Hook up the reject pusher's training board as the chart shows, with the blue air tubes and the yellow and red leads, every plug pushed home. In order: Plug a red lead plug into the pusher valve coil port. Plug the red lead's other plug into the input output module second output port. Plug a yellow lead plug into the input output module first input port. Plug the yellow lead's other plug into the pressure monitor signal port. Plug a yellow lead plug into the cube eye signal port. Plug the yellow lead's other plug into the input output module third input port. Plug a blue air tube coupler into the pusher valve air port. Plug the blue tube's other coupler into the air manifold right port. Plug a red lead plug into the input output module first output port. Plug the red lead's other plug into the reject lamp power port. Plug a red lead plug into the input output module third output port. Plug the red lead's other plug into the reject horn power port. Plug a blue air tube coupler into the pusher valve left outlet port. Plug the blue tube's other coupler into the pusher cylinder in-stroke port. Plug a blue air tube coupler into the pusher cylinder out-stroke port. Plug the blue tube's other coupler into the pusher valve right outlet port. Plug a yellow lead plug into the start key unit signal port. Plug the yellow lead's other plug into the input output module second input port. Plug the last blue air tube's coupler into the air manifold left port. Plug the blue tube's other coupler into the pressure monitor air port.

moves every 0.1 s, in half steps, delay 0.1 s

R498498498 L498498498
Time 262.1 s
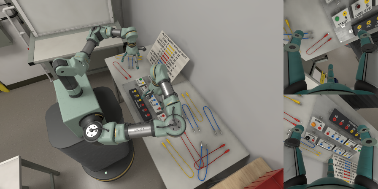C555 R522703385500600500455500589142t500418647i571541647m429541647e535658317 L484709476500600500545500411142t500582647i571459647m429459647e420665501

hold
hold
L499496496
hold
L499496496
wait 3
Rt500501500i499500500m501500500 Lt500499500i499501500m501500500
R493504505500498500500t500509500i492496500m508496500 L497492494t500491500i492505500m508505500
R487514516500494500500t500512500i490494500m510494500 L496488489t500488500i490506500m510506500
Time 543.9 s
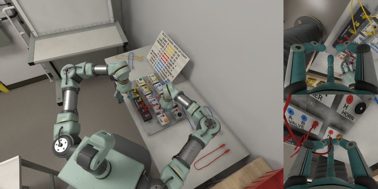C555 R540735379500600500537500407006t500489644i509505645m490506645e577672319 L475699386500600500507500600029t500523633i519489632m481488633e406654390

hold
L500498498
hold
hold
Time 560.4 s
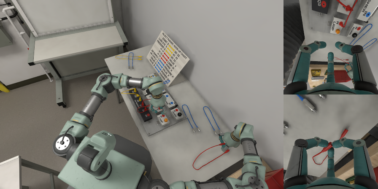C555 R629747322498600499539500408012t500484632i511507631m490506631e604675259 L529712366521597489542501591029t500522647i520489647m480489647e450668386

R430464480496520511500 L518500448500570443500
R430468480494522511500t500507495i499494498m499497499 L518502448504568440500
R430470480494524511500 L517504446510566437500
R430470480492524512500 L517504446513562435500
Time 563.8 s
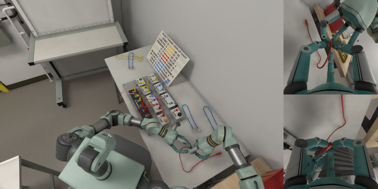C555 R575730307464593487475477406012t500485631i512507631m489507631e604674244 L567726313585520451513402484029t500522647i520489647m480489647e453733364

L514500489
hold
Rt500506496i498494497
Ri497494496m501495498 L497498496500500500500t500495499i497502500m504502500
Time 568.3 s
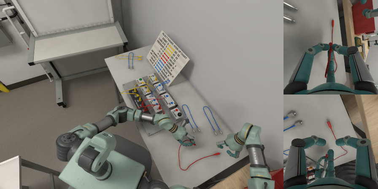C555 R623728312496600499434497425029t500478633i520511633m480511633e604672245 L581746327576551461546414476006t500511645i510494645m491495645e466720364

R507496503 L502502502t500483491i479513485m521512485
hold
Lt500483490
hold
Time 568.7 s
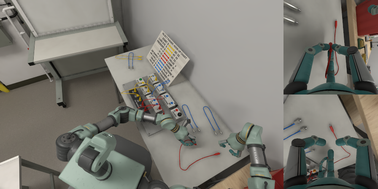C555 R626728313500600500432500427029t500478633i520511633m480511633e604672246 L583748328575554462548416476006t500511645i510494645m491494645e468719363

hold
R498510498500502500500
R498526498500504500500 Lt500483491i479512486m520512486
R496556501500508500500
R496580501500510500500
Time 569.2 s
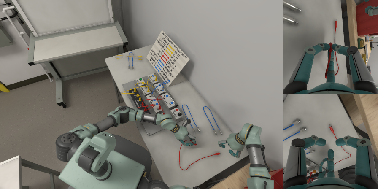C555 R626731313500600500431500428029t500478633i520511633m480511633e604673246 L583748328575554462548416476007t500511645i510494645m491494645e468719363

R494604501500510500500
R496612501500508500500e500534512 Lt500484491i480512486m520511487
R496610501502506500500e501534516 Lt500485491i481512487m519511487
R496598501e501528520 Lt500485492m518511488
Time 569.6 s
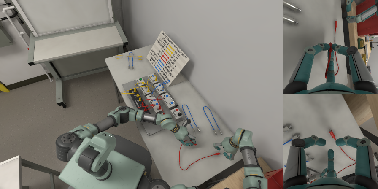C555 R625748314499600500427499432029t500478633i520511633m480511633e604678247 L583748328575554462548416476007t500511646i510494645m490494645e468719363

R496582499e501528520 Li482511488
R496564499
R498546498 Lt500486492
R498530498
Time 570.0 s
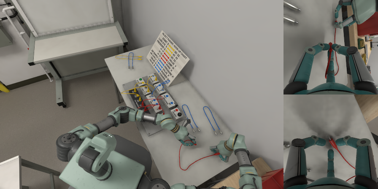C555 R625762314499600500426500432029t500478633i520511633m480511633e604682249 L583748328575554462548416476007t500511646i510494645m490494645e468719364

R498516500 Lm517510489
hold
hold
Rt500503501i497498501m503498501
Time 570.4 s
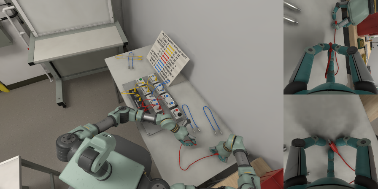C555 R625765314500600501426500433029t500478632i519511632m481511632e604684250 L582748328575554462548416476007t500511646i510494645m490494645e469719364

Ri496498501m504498501
Rt500503501m504498501
Rt500503500i496498500m504497500
Rt500503500i496498500m504497500
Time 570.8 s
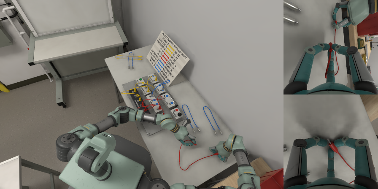C555 R625765314500600501426500433021t500481632i516509632m485509632e604684250 L582748328575554462548416476007t500511646i510494645m490494645e469719364

Rt500503500i501500500m500500501
R497502496t500503501m499501501
Rt500504501
Ri501501501
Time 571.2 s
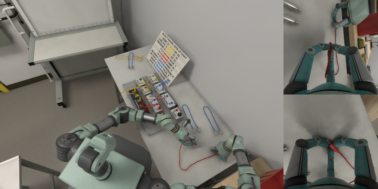C555 R625765314500600501426500432016t500485632i515509632m486508632e604684250 L583748328575554462548416476007t500511646i510494645m490494645e469719364

Rt500500499i497499500m502498499
Rt500501498i493496496m507496496
Rt500504496i490494493m511494493
hold
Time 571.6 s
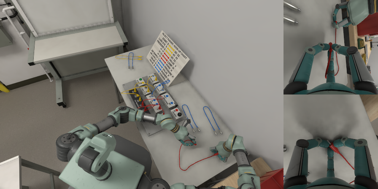C555 R625765314500600501426500433012t500487631i514508631m488506631e604684250 L583748328575554462548416476007t500511646i510494645m490494645e469719364

Ri491496496m507498496
Ri491496496
Ri492496496
Rm506500497
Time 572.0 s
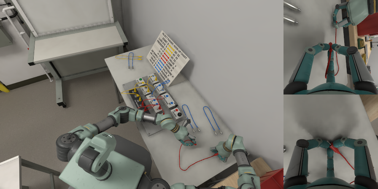C555 R625766314500600501426500433010t500488630i514507630m490504630e604684250 L583748328575554462548416476007t500511646i510494645m490494645e469719364

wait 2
R496492499
R496486499
R496478499i491495495m507500497
R498468500
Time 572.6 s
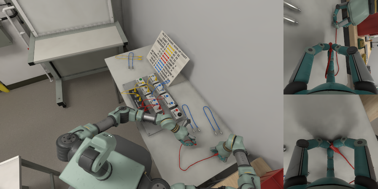C555 R625765314500600501426500432010t500488630i514507631m490505630e604684250 L583748328575554462548416476007t500511646i510494645m490494645e469719364

R496452499 L496488499500500502500
R492434501m507500497 L490476502499498504500
R473414507 L469454511494492513500
R454402514500502500500 L445434522488484524500
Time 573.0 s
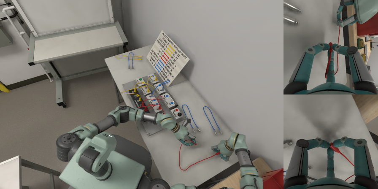C555 R625757314500600501426500432010t500488630i514507631m490505630e604682248 L582746328575555462550416477007t500511646i510494645m490494645e469718364

R432402520500506502500i490495494 L421424534481476534500
R419410524501510504500 L405424540476470541500t500485492m518511488
R413424527501514506500 L398434544477466544500t500483490i479512485m521512485
R412434529501516508500i490495493 L394438544477462546500t500481489i477514483m523514483
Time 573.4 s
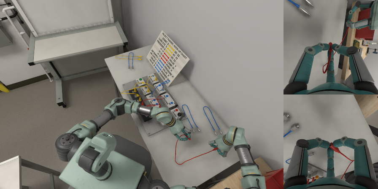C555 R614742318499600501424500435010t500488630i514507631m490505630e604677247 L570735334569564466566426493007t500511646i510494645m490494645e463709373

R411442527502518510500 L392444545477460546500t500480488i476514482m524514482
R409444528502518512500m507501496 L392446547479458544500
R407448528502520512500 L390450547481458544500t500481488
R408450530502520512500t500503499i490494493m507501497 L390452547483456543500
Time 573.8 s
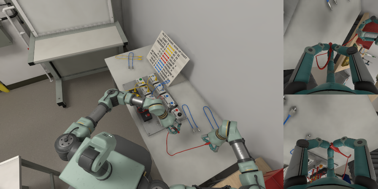C555 R600733323494600503418497443010t500488630i514507631m490505630e604675250 L552727342558577472582445519006t500511646i510494645m491494645e455698382

R406454530502522512500 L388454547485454543500
R407456528502522512500 L388456547485454543500
R405458528502524514500 L388456547489452540500t500481488i475515481
R405460528500524514500m506500497 L388456547491452540500
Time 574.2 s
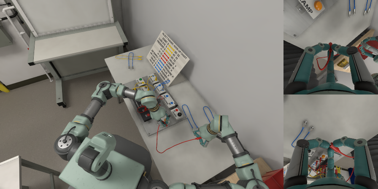C555 R585725328488599505412492454010t500488631i514507631m490506630e604673255 L534720350545587479584468545006t500511645i510494645m491494645e445686388

R404460531500524514500 L386458548492450538500
R404462531500524514500e497494551 L386458548494450538500m524515481
R404462531500524514500e496492549 L385460550496450535500
R403464529501524516500 L385460550498450535500
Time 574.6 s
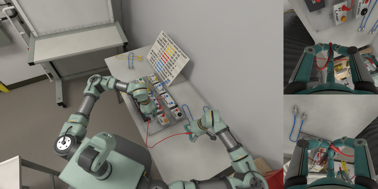C555 R569719333481598508407485467010t500488631i514507631m490506630e604673262 L515713359530594486572487568006t500511645i510494645m491494645e435676391

R401464529499524516500 L383462550499450533500
R402464531499526516500i489495492 L383462550501450532500
R400464531499526516500 L381462551505450530500
R400466531499526516500 L379462551507452527500
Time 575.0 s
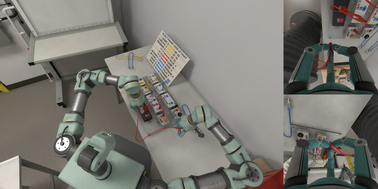C555 R553713339474596511405476480010t500488631i514507631m490506630e602672271 L496707368516598492551499586006t500511645i510494645m491494645e422666392

R400468531497526519500 L381464551506456525500
R402470531497526519500 L384464548506462521500
R411474527497524517500 L396470544505470515500
R424478521496520513500 L411474537504480511500
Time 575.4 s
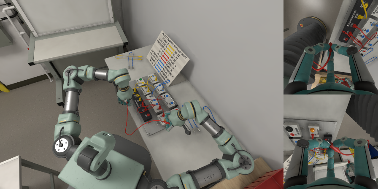C555 R536708344467593514406467495010t500488631i514507631m490506630e600673283 L476702376504600498528501596006t500511645i510494645m491494645e408657391

R444482516498514511500 L432480528t500486492i481511487m519511487
R461486511499510508500 L452484518t500487493i482511488m517511488
R479492506
L488494502m518511488
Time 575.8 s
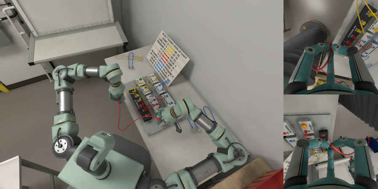C555 R527706347463591515408462503010t500488631i514507631m490506630e597673291 L465699382500600499521501598007t500511646i510494645m490494645e397654388

hold
hold
Rm506501498
Li482510488
Lm517510489
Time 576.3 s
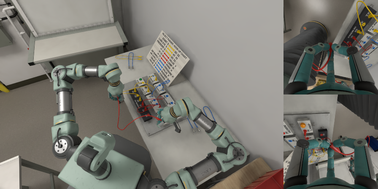C555 R527706347462591516408461504010t500488631i514507631m490506631e596674291 L464698382500600500521500598007t500511646i510494645m490494645e395654388

hold
R499498496 L502500498
hold
L502500498
R500498498
